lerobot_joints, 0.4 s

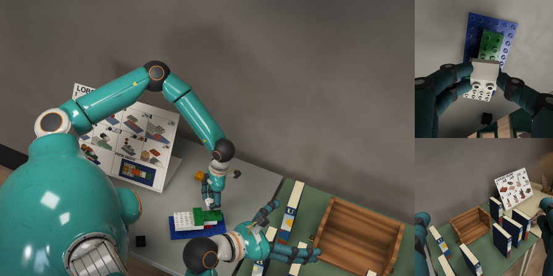R joints 27 75 44 135 -113 83 -52, 428 -381 536, 97 7 -21, 6 -100 -4, 126, tips 0 -75 146, 12 74 147, -12 74 147. L joints 118 36 -115 89 -61 60 -36, 461 61 127, -10 3 -99, -14 -99 -2, 25, tips 0 22 144, 12 -20 146, -12 -21 146. Torso joints 468. Base. Camera -76 -911 1439, 34 65 -68, 91 -41 6
{"right_j1.pos": 27.1, "right_j2.pos": 74.5, "right_j3.pos": 44.0, "right_j4.pos": 134.9, "right_j5.pos": -112.8, "right_j6.pos": 82.7, "right_j7.pos": -52.3, "right_grip.pos": 100, "right_thumb_x.pos": 0.0, "right_thumb_y.pos": -74.9, "right_thumb_z.pos": 145.6, "right_index_x.pos": 11.5, "right_index_y.pos": 73.6, "right_index_z.pos": 146.7, "right_middle_x.pos": -11.5, "right_middle_y.pos": 73.6, "right_middle_z.pos": 146.7, "left_j1.pos": 117.6, "left_j2.pos": 36.1, "left_j3.pos": -115.1, "left_j4.pos": 89.5, "left_j5.pos": -61.3, "left_j6.pos": 59.9, "left_j7.pos": -35.8, "left_grip.pos": 20, "left_thumb_x.pos": 0.0, "left_thumb_y.pos": 21.6, "left_thumb_z.pos": 144.4, "left_index_x.pos": 11.5, "left_index_y.pos": -20.0, "left_index_z.pos": 146.4, "left_middle_x.pos": -11.5, "left_middle_y.pos": -20.8, "left_middle_z.pos": 146.2, "t1.pos": 468.4, "forward.pos": 0.0, "left.pos": 0.0, "turn_left.pos": 0.0}

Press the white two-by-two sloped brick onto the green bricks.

{"right_j1.pos": 27.1, "right_j2.pos": 74.5, "right_j3.pos": 44.1, "right_j4.pos": 134.9, "right_j5.pos": -112.8, "right_j6.pos": 82.7, "right_j7.pos": -52.3, "right_grip.pos": 100, "right_thumb_x.pos": 0.0, "right_thumb_y.pos": -74.9, "right_thumb_z.pos": 145.6, "right_index_x.pos": 11.5, "right_index_y.pos": 73.6, "right_index_z.pos": 146.8, "right_middle_x.pos": -11.5, "right_middle_y.pos": 73.6, "right_middle_z.pos": 146.8, "left_j1.pos": 112.9, "left_j2.pos": 30.7, "left_j3.pos": -112.4, "left_j4.pos": 78.1, "left_j5.pos": -56.0, "left_j6.pos": 71.2, "left_j7.pos": -48.9, "left_grip.pos": 8, "left_thumb_x.pos": 0.0, "left_thumb_y.pos": -10.0, "left_thumb_z.pos": 128.7, "left_index_x.pos": 11.5, "left_index_y.pos": 7.0, "left_index_z.pos": 134.5, "left_middle_x.pos": -11.5, "left_middle_y.pos": 5.1, "left_middle_z.pos": 135.3, "t1.pos": 468.5, "forward.pos": 0.1, "left.pos": -0.1, "turn_left.pos": 0.0}
